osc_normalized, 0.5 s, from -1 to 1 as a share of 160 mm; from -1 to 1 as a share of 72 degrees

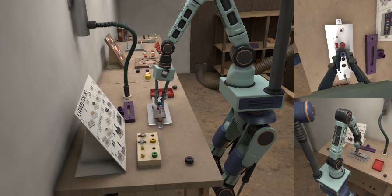R 439 -12 949, 17 4 -98, 97 19 18, 18. Base. Camera 515 1208 1503, -1 -92 -40, -100 3 -5

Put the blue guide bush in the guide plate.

[-0.004, 0.001, -0.029, -0.005, 0.027, 0.000, 0.87, 0.000, 0.000, 0.000]
